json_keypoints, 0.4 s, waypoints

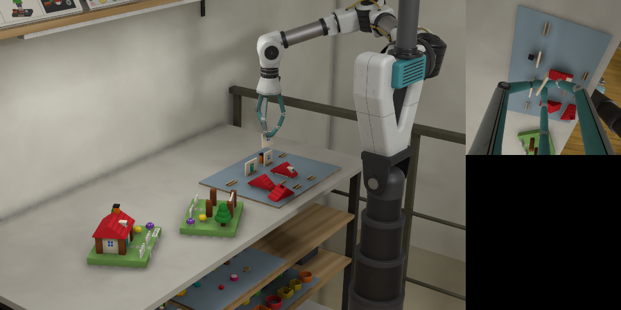R 546 -159 141, 0 0 -100, -99 17 0, 2, tips 0 -9 199, 4 5 199, -4 5 198. Base. Camera -922 1676 1001, 62 -69 -37, -75 -66 0
{"arm": {"points": [546.1, -158.1, 260.7, 557.3, -160.5, 140.8, 535.7, -156.7, 140.7], "thumb": [0.0, -8.8, 198.8], "index": [4.4, 4.9, 198.6], "middle": [-4.4, 5.0, 198.0]}, "base": [0.0, 0.0, 0.000]}

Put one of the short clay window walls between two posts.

{"arm": {"points": [497.8, 18.0, 272.4, 506.5, 10.2, 152.3, 487.8, 26.3, 152.4], "thumb": [0.0, 5.7, 193.3], "index": [-8.9, -5.7, 191.5], "middle": [8.1, -4.8, 191.4]}, "base": [0.0, -0.2, 0.000]}
